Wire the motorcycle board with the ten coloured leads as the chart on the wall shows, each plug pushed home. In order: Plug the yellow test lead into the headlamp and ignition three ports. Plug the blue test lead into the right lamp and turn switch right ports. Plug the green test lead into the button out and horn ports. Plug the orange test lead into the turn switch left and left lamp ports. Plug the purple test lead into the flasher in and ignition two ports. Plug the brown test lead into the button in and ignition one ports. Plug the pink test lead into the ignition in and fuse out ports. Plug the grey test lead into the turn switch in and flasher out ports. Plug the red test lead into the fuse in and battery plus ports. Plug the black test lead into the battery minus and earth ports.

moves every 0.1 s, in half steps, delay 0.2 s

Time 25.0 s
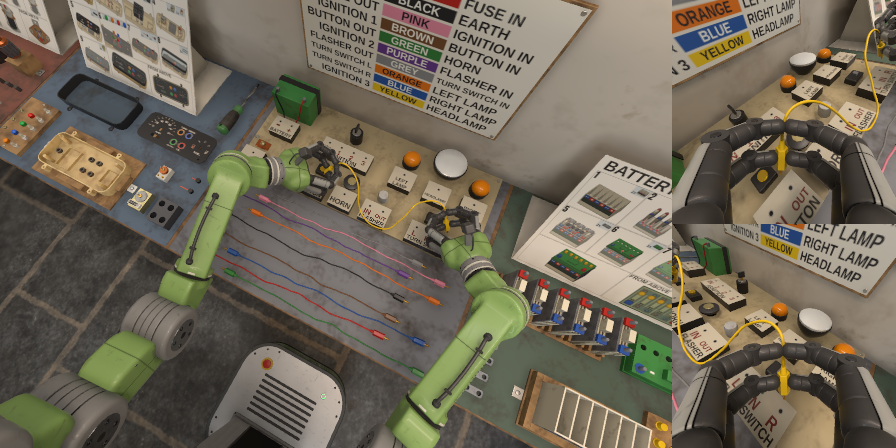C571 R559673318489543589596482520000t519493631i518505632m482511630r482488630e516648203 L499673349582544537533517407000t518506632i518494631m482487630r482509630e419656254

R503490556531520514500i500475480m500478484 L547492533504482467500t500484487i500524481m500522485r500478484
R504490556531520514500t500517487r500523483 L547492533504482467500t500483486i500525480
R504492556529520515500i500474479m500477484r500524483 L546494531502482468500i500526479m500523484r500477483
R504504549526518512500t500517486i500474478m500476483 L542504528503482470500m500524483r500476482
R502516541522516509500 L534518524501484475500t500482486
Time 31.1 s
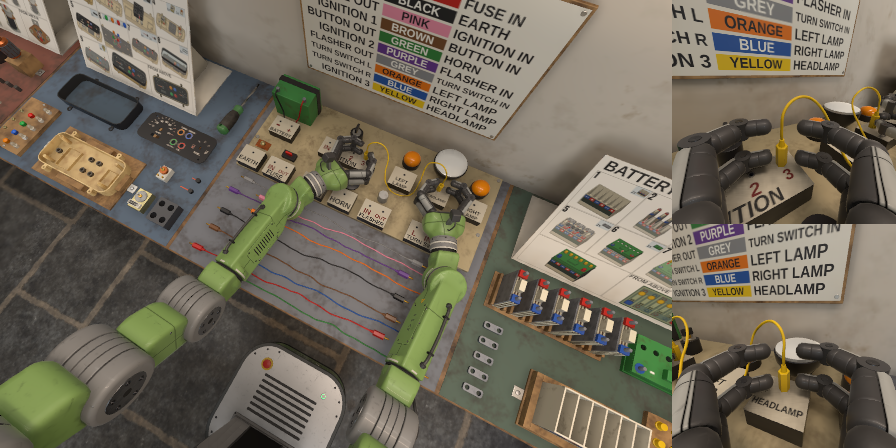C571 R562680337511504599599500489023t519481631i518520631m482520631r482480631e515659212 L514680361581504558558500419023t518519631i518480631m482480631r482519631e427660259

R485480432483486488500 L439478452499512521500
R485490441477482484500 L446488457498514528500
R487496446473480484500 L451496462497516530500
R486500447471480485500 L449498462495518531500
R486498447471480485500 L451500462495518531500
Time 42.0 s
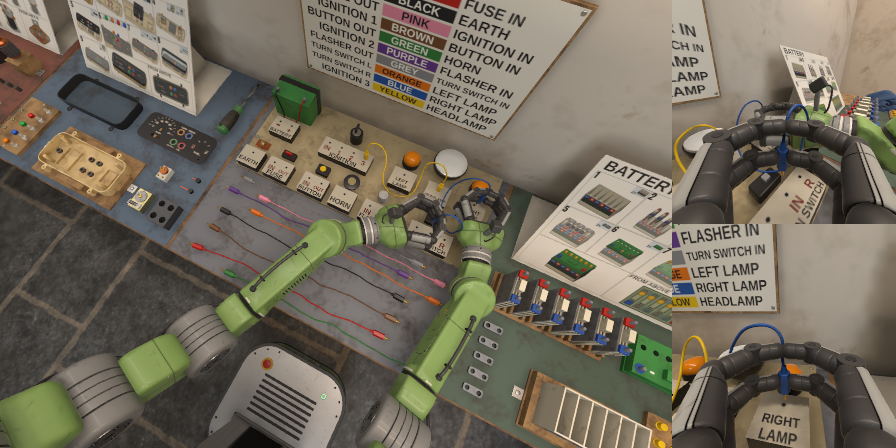C571 R585677332528505596596500472000t519493631i518505631m482511630r482489630e521657211 L555667312598504520520500402000t519507631i518495631m482488630r482511630e436657248

hold
hold
hold
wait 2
L496496497
R495496498
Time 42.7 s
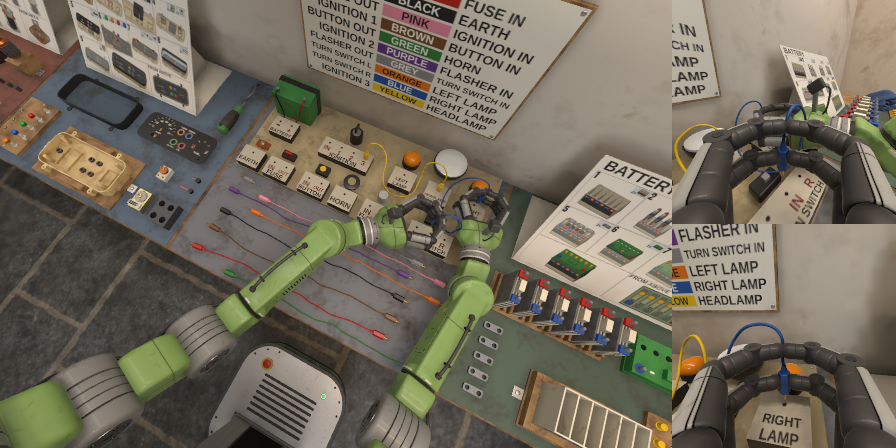C571 R584677332529505596596500471000t519493631i518505631m482511630r482489630e521657212 L555667312598504520520500402000t519507631i518495631m482488630r482511630e436657248

L497496499
hold
hold
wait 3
R498500496
R498506496
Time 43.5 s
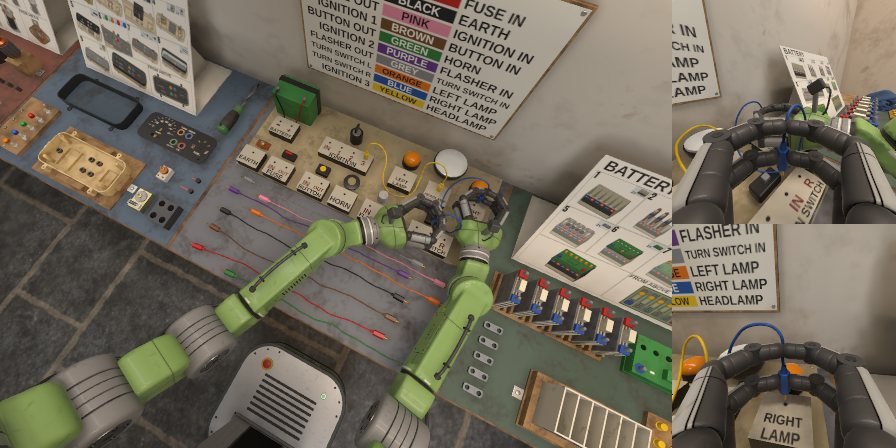C571 R584677332529505596596501471000t519493631i518505631m482511630r482489630e520657211 L555667312598504520520500402000t518507631i518495631m482488630r482511630e436657247

R498508496
R496508497
R496506497
R496506497
hold
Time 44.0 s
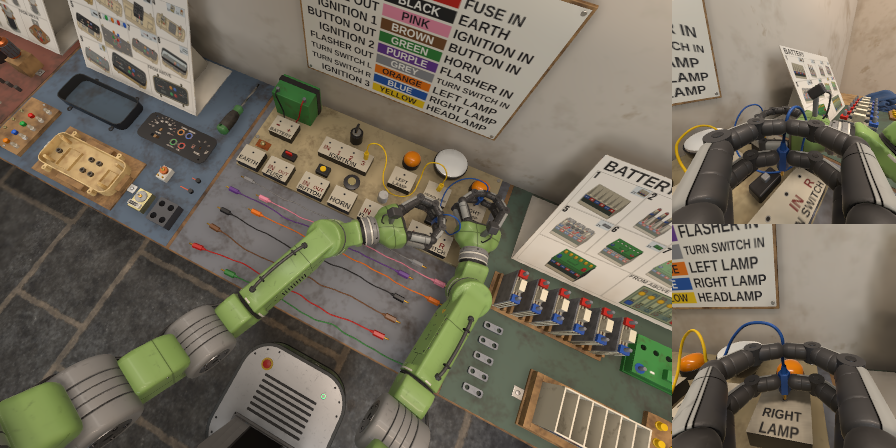C571 R584679332529505596596500471000t519493631i518505631m482511630r482489630e520658212 L555667312598504520520500402000t519507631i518495631m482488630r482511630e436657247

R496502497
hold
hold
R497506495
R497512495
R497518493
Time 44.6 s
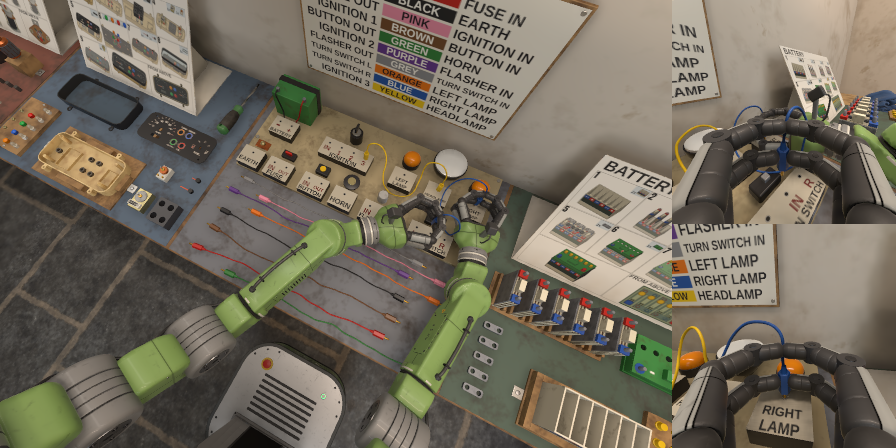C571 R584680332529505596596500471000t519493631i518505631m482511630r482488630e521658212 L555667312598504520520500402000t519507631i518495631m482488630r482511630e436657248

R495522494 L497498499
R495524494m500476482
R495526494
R497526493
R497524495
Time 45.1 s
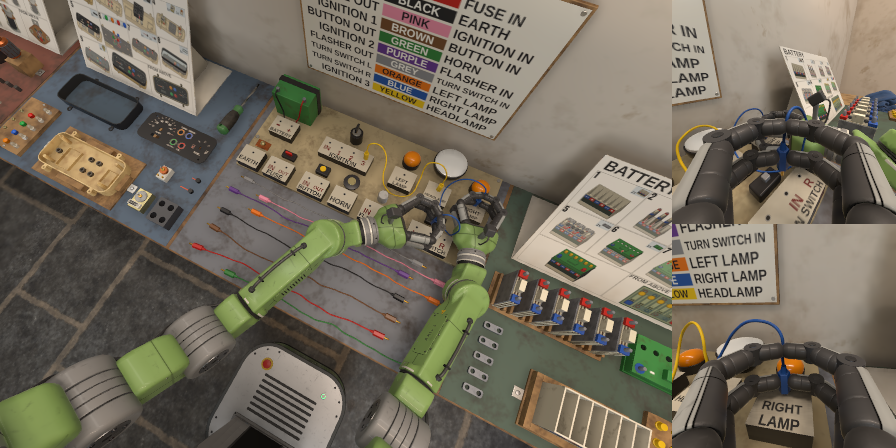C571 R584681331528503596596500472000t519493631i518505631m482511630r482489630e521658212 L554667312598504520520500402000t519507631i518495631m482488630r482511630e436657248

Ri500473478r500524482
hold
hold
R496508495498500501500i500474478 L498500501
R496500497500500500500t500511491i500482485m500483488r500518488 L496500502
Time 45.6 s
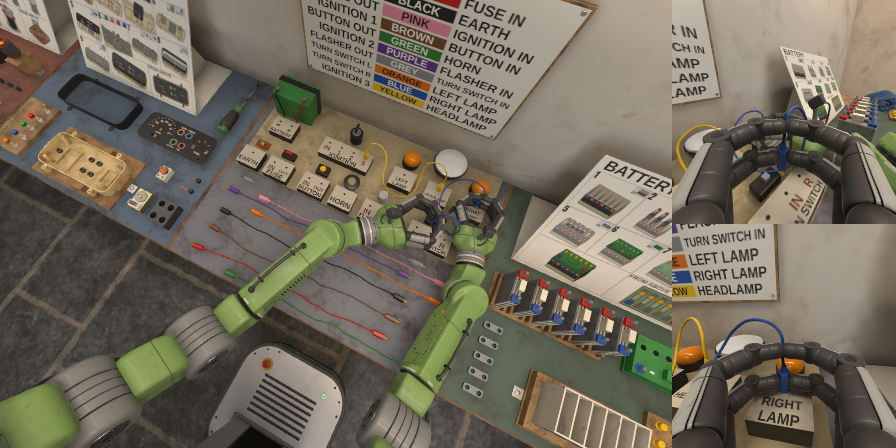C571 R584682331528504596596500472000t519493631i518505632m482511631r482489630e521658213 L554667312598504520520500402000t519507631i518495631m482488630r482511630e436657248

R499498498t500498497i500499495m500496496r500504496 L492500502
Rt500489500i500512499m500507500r500494500 L487500502
Rt499487500i500515499m500509500r500492500 L490500503
R496496495t499488501i500515501m500510501r500491501 L492500502
R492484479t500496501i500507501m500505501r500495501 L497500499
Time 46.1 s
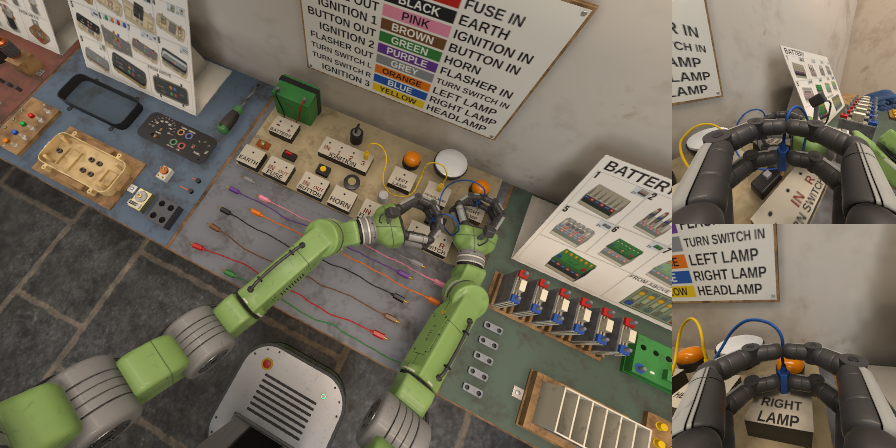C571 R584683331528504596596500472012t519485630i518513630m482515630r482485630e521658212 L553668313598504520520500402000t519507631i518495631m482488630r482511630e435658247

R487470460m500501500r500499500 L500502496
R487446449m500499500 L506500490
R492420451t500501500i500499500 L512500488
R501402466 L520498486
R510392484 L524500486
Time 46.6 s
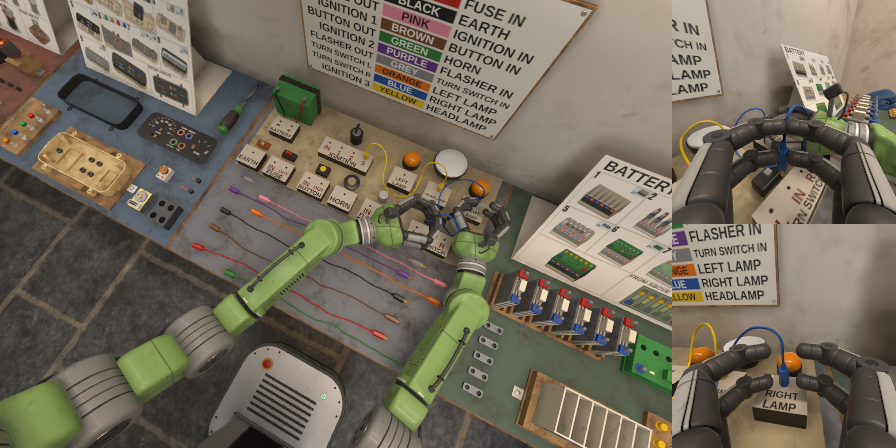C571 R582675323529504596596500471023t519481631i518520631m482520631r482481630e515661203 L554668312598504520520500402000t519507631i518495631m482488630r482511630e435658247

R514386493 L525502488
R514386493 L523504487
R512384492 L520506486
R511382490 L516508488
R511384490 L513510489
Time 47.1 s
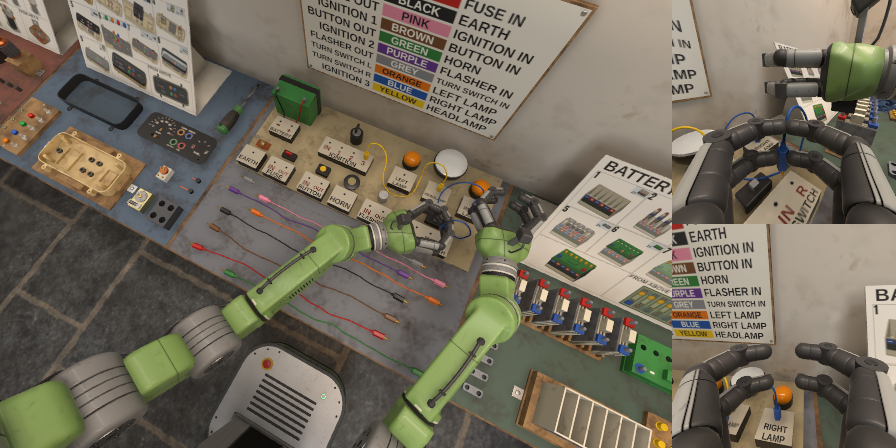C571 R586647319529504596596500471022t518481631i518519631m482519630r482481630e517653202 L560669309598504520520500402000t519507631i518495631m482488630r482511630e440656247

R510392493 L507516492
R503426496 L505516496
R494472501 L501518497
R477532509 L499514498
R465572515 L497512499
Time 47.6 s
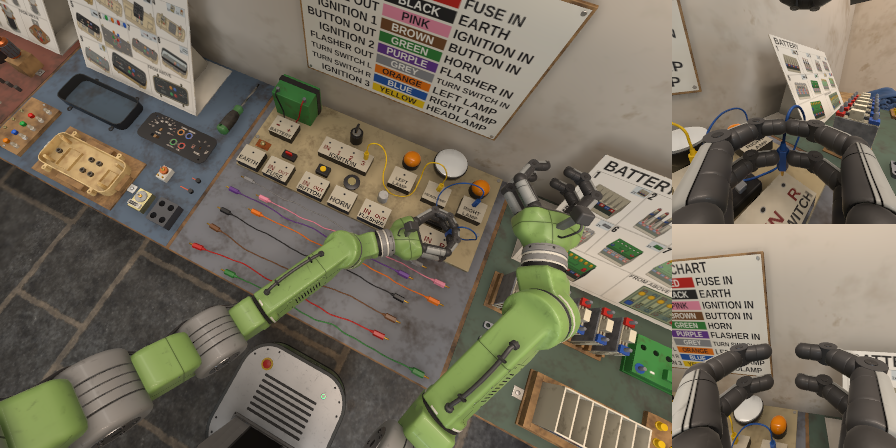C571 R588623318528504596596500472022t518481631i518519631m482519630r482481630e520645204 L564673307598504520520500402000t519507631i518495631m482488630r482511630e442656248

R463578515 L497508499
R470558512 L497506499
R483530506 L499506498
R492510502 L502504499
hold
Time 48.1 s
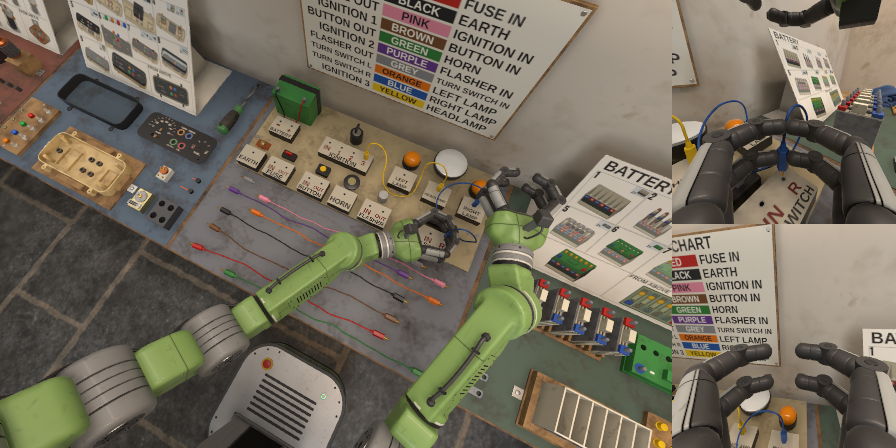C571 R581638321529504596596500471022t518481631i518519631m482519630r482481630e515651202 L564676307598504520520500402000t519507631i518495631m482488630r482511630e443656248

L499500498
hold
hold
hold
L496500497
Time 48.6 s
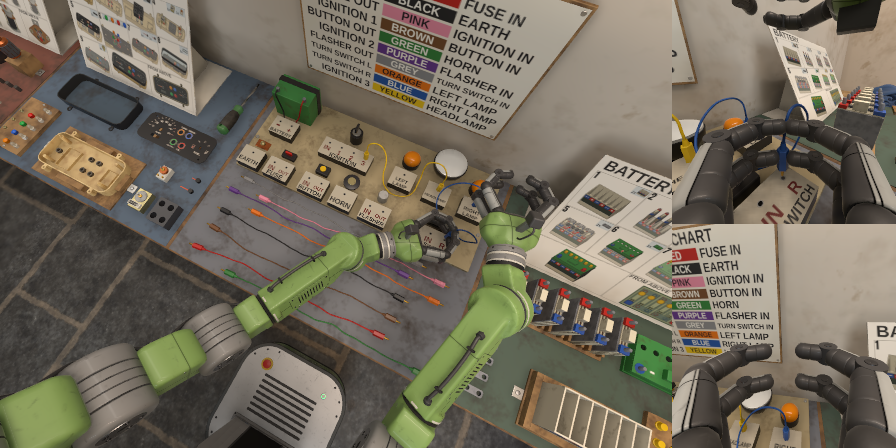C571 R581639321528504596596500472022t518481631i518519631m482519630r482481630e515651202 L564677307598504520520500402000t519507631i518495631m482488630r482511630e443656249

L496502495
L496504495
L496506497
L497508499
L497508499
hold
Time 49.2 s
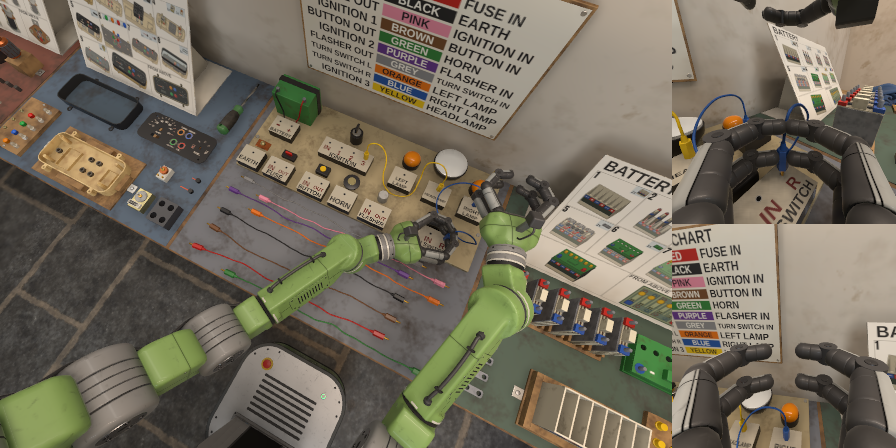C571 R581638321528504596596500472022t518481631i518519631m482519630r482481630e515651202 L564679307598504520520500402000t519507631i518495631m482488630r482511630e443656249

Lm500525482
hold
hold
L495508498
L492514497
L492520497
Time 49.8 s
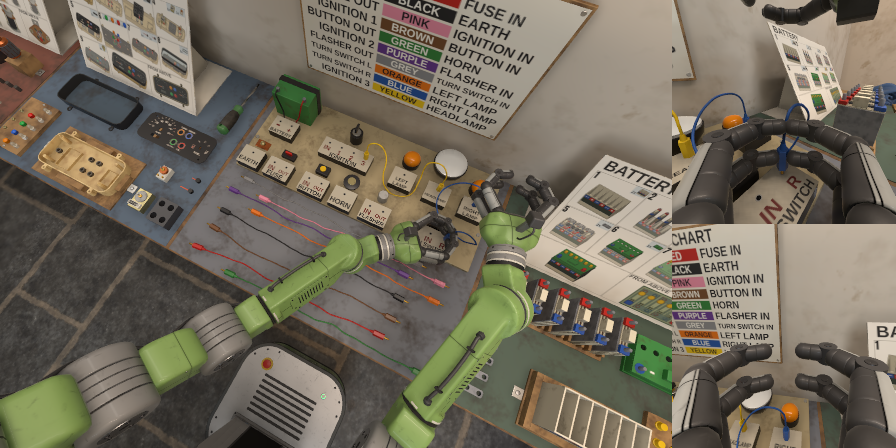C571 R581639321528504596596500472022t518481631i518519631m482519630r482481630e515651202 L564679307598503520520500402000t519507631i518495631m482488630r482511630e444656249

R497498499 L492526497
L492526497r500476482
L491528495
L492528497
L494522496
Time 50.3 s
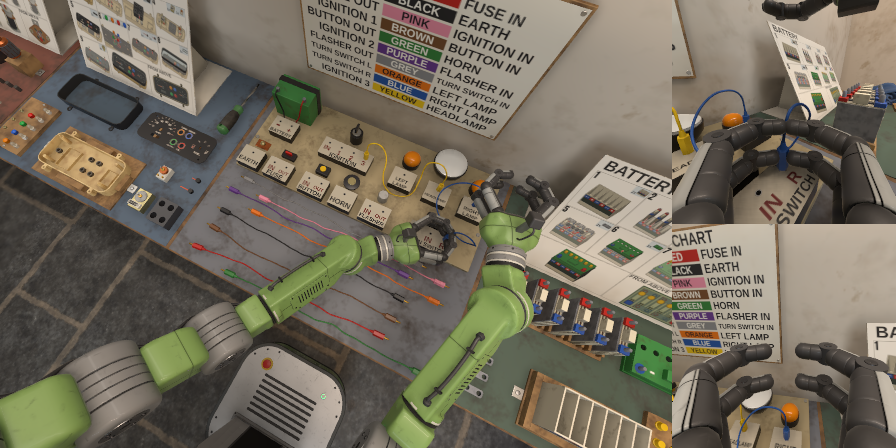C571 R581638321528504596596500472022t518481631i518519631m482519630r482481630e515651202 L564682307598502520520501402000t519507631i518495631m482488631r482510630e444656249

hold
hold
R496504495496498497500 L495510498498500501500i500526479
R492508488494494496500 L497502499500500500500t500489491i500518486m500518487r500483488
R488512479488490494500 L497500499t500502496i500500495m500505495r500497496
R482516471483488493500 Lt500511500i500487499m500494500r500507500
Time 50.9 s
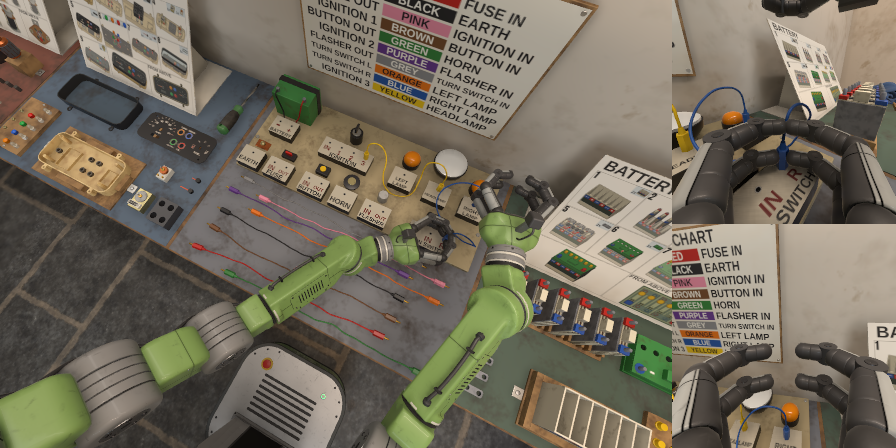C571 R580639321527505596596499473022t518481631i518519631m482519630r482481630e515651202 L564682307598502520520500402000t519507631i518495631m482488631r482511630e444656250

R477522467478486491500 Lt500512500i500485499m500492500r500509500
R476520465478484491500 L492498497t500511502i500485502m500491502r500510502
R476520465478482491500 L477486493t500504500i500493501m500495501r500505501
R476522465478482491500 L458476491i500498500m500499500
R475520466478484491500 L432468488501504506500t500499500i500501500r500499500
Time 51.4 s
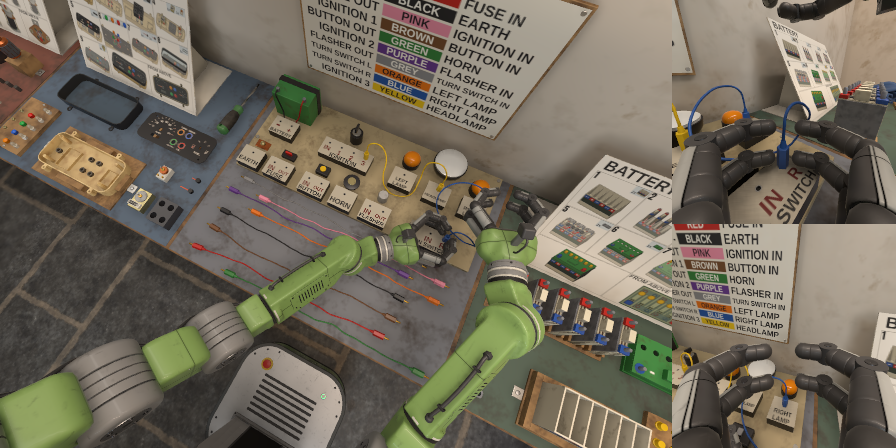C571 R576645313517519597598488485022t518481631i518519631m482519630r482481630e514651197 L564682307598503520520501402023t518520631i518481630m482481631r482519630e442657248

R475522466478484491500 L412462491502506514500
R476520467478484491500 L402466494504508522500
R477522467478484491500 L403470497505512529500
R479522466478484491500 L405474501504514536500
R477524467478484491500 L406476503505512538500
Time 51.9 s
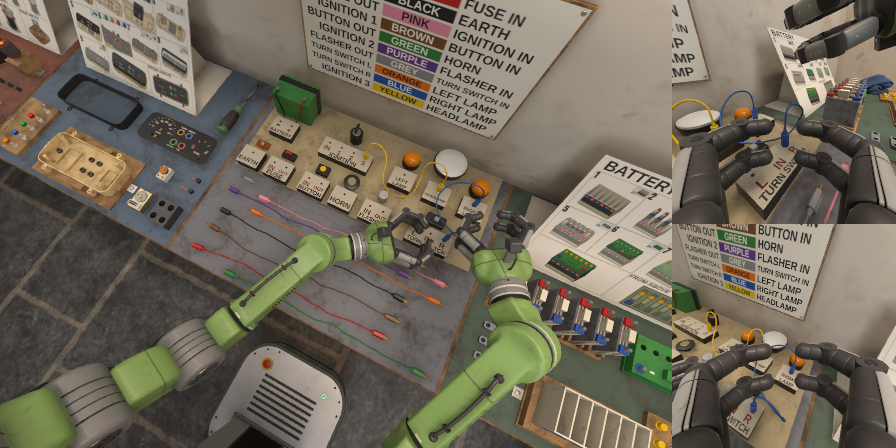C571 R570651304506537593598479502022t518481631i518519631m482519630r482481630e513650194 L544675304598514516516505401022t519519631i518481630m482481631r482519630e426662240

R476522469478484491500 L405478501505512538500
R477522467478484491500 L404476499504512536500
R477522467478484491500 L405476501504514536500
R477522467478484491500 L407476500505514538500
R478522468478484491500 L407476500505514538500
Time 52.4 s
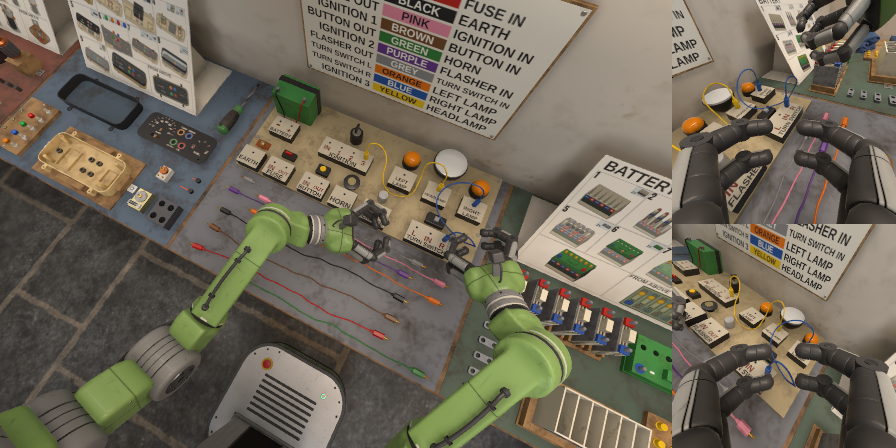C571 R564658295497554584594472521022t518481631i518519631m482519630r482481630e512649193 L519669304589544508503512401022t519519631i518481630m482481630r482519630e418658239

R479522470479484492500 L411476498504514536500
R482516477484488494500 L426482498501512530500
R488510484489492496500 L446486499502508523500
L472492498502506513500
R496500497497498499500 L490496498
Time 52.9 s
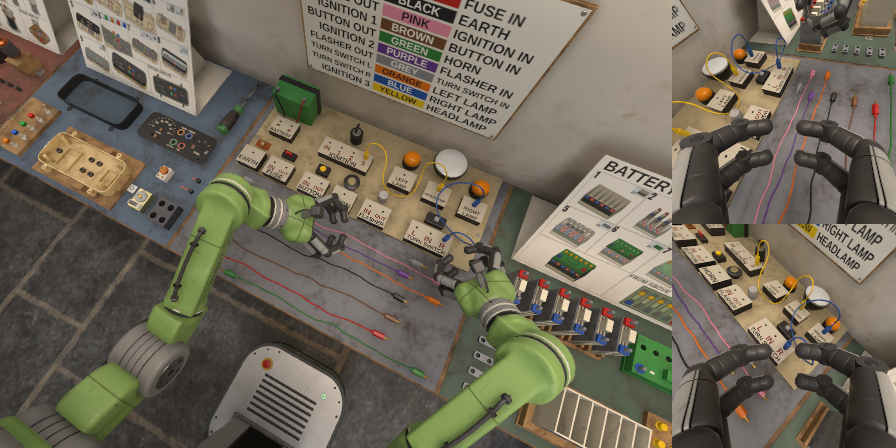C571 R559664288492568573588471537022t518481631i518519631m482519630r482481630e511648192 L496665304572569502489514402022t519519631i518481630m482481630r482519630e416652241

hold
hold
hold
hold
L499500498
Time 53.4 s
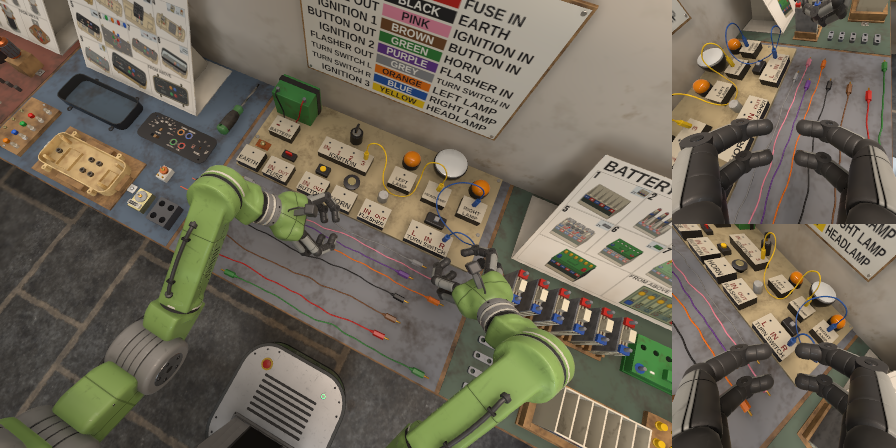C571 R559664287491569572587471539022t518481631i518519631m482519630r482481630e511647192 L495665304571570501487514402022t519519631i518481630m482481630r482519630e416652242

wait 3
B496498500
B485492500
B472484500
B463478500
B464479500
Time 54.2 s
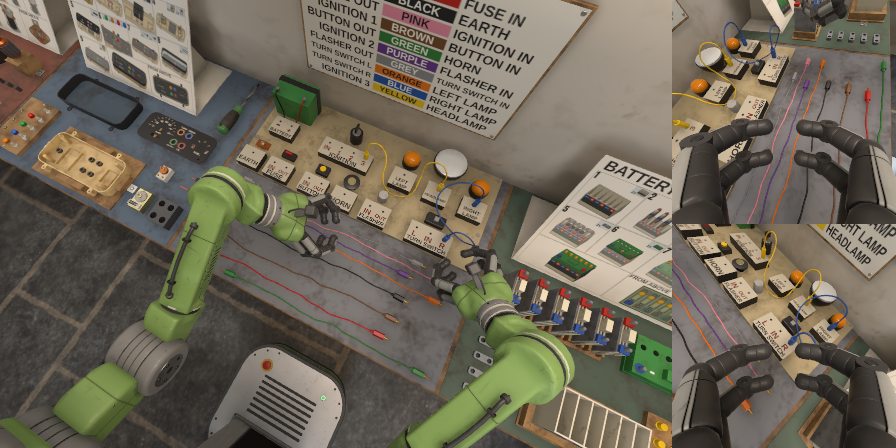C571 R559665285491569572587471539022t518481631i518519631m482519630r482481630e511647186 L495666302571570500487514402022t519519631i518481630m482481630r482519630e417652235

L504496489501500502500 B473484500
hold
L499510521
L496510524
hold
